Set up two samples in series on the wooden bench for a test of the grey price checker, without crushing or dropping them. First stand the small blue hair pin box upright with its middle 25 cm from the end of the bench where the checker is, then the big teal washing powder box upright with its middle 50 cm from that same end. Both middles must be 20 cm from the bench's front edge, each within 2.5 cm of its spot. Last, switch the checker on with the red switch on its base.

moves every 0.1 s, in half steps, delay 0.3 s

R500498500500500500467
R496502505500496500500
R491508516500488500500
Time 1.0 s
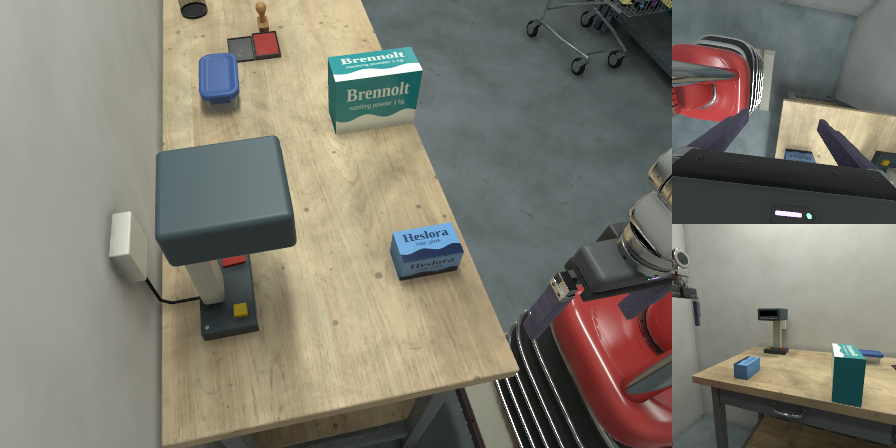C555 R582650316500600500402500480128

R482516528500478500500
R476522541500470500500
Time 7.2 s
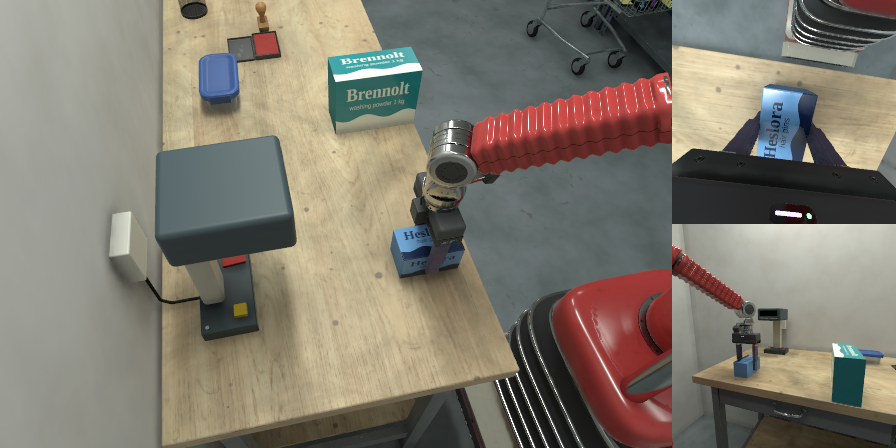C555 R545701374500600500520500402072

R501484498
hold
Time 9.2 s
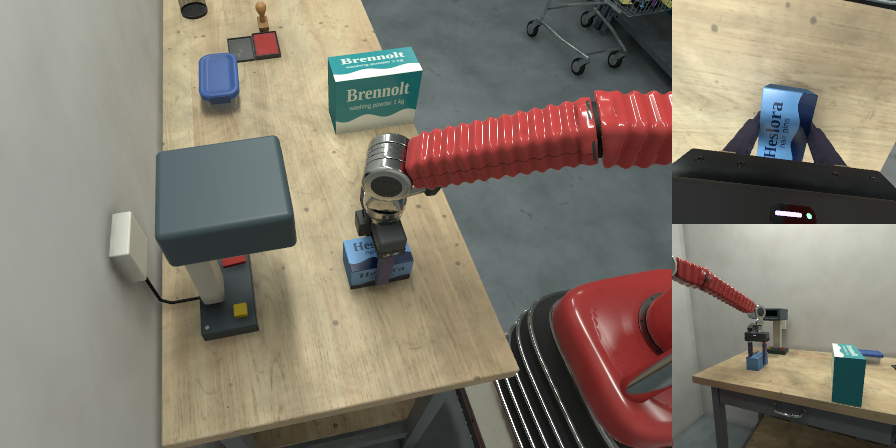C555 R520704369500600500520500402072

hold
hold
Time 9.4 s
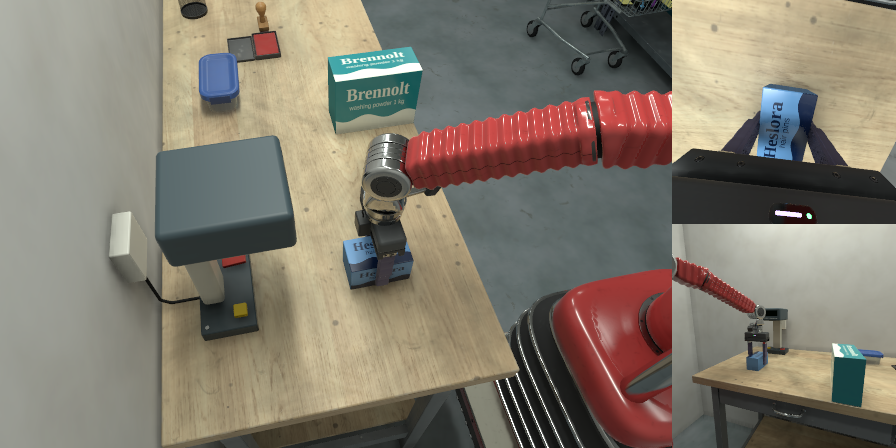C555 R520704369500600500520500402078

hold
R502476501
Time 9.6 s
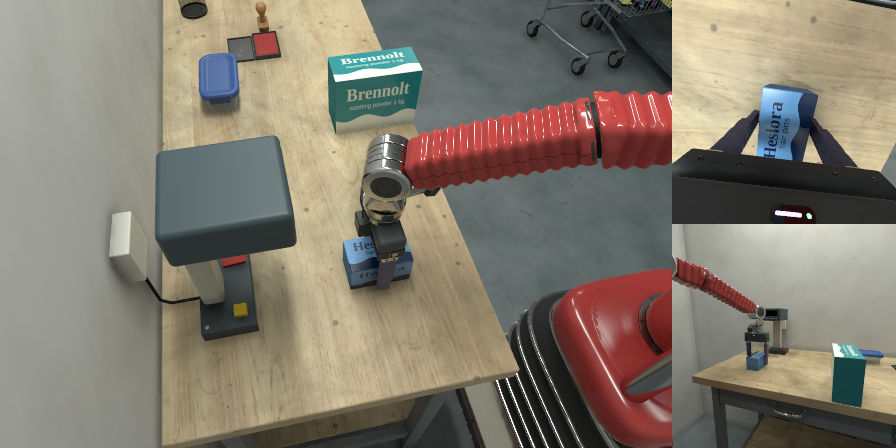C555 R520704369500600500520500402092

R502450501
R499418502
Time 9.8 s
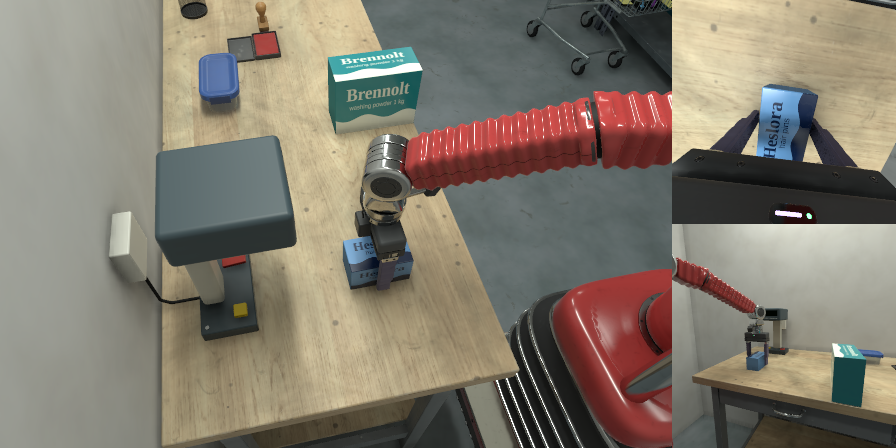C555 R520704369500600500520500402092

R501406509499500502522
R502408532500500506500
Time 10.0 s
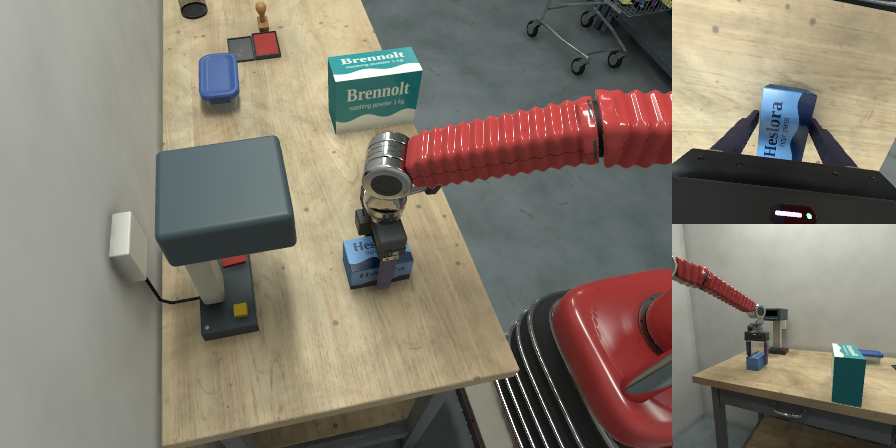C555 R521702369500600500520500402092

R502422558499500510500
R504434579496500511500
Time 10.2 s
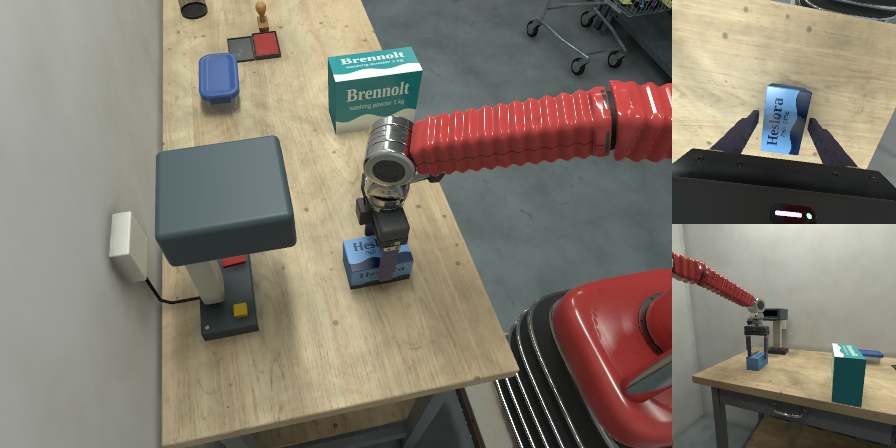C555 R520693370500600500521500402092

R506440592496500513500
R506444599497500516500
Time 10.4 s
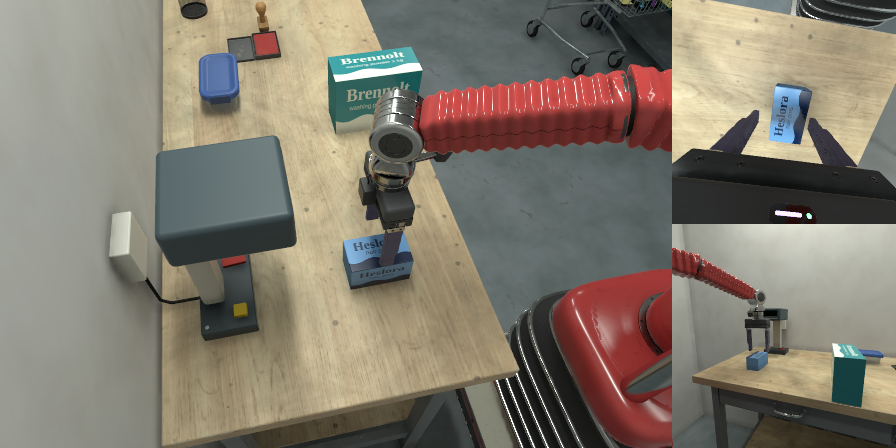C555 R521684374497600500521500402092

R505446601499502516500
R504452602499502516500
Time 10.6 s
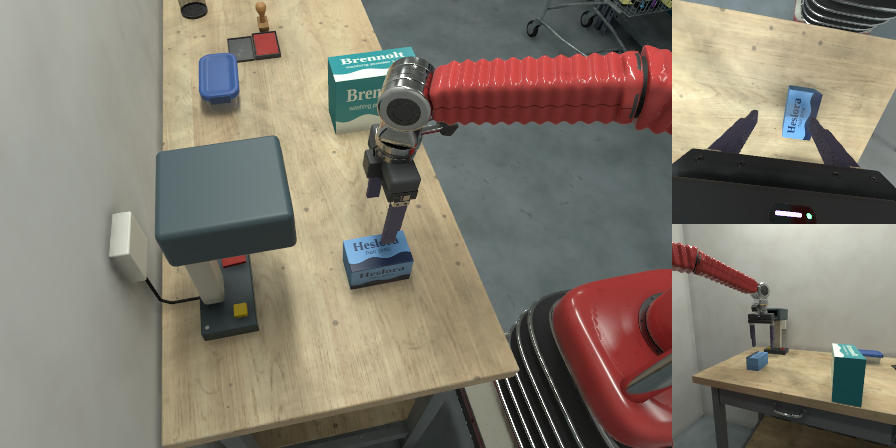C555 R521679380494600499521500402096

R506460605497500516500
R507466607496500518500
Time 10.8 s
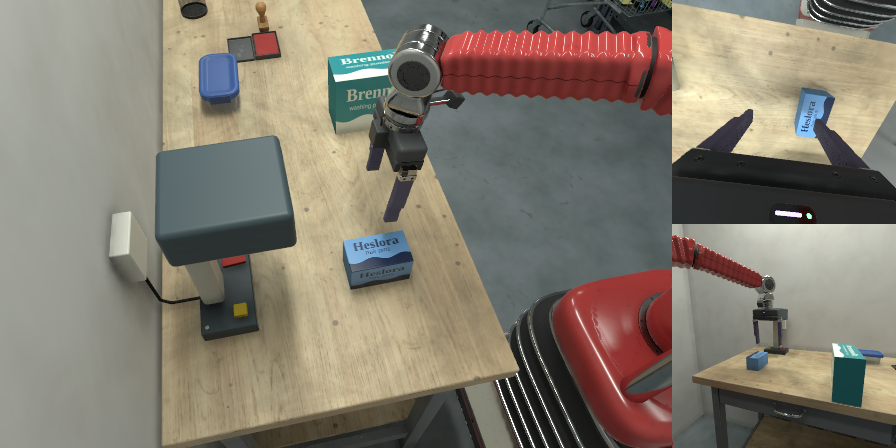C555 R522674390488599497521499402113

R507472607496500518500
R506480609498500518500
